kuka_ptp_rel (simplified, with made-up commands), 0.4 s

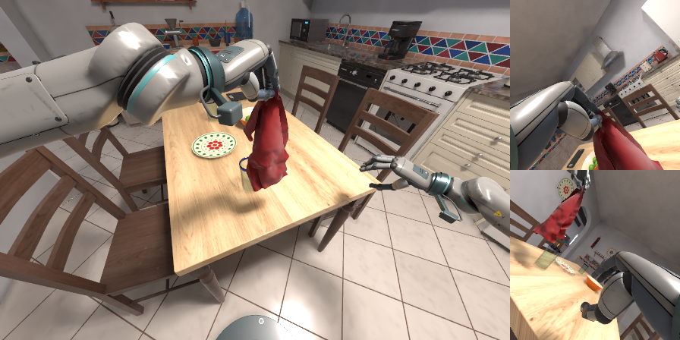R joints 61 104 111 100 19 -60 -79, 496 -379 158, 48 53 -70, 47 53 71, 50, tips 15 15 122, 21 80 123, 4 80 123, -13 81 119, -28 82 106. L joints 151 47 71 117 73 34 -132, 480 -46 426, 52 -47 -71, -53 48 -70, 0, tips 17 -46 118, 22 -59 122, 4 -55 122, -12 -53 120, -28 -55 107. Torso joints 653. Camera 133 -3 544, 73 -3 -69, -4 -100 0

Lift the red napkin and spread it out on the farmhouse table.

R: PTP_REL {A1 1.04, A2 3.09, A3 -3.15, A4 2.13, A5 3.31, A6 -2.74, A7 -2.03}
R: GRIP(50.5)
L: PTP_REL {A1 -2.31, A2 -8.86, A3 2.42, A4 -5.76, A5 -7.43, A6 -2.79, A7 9.88}
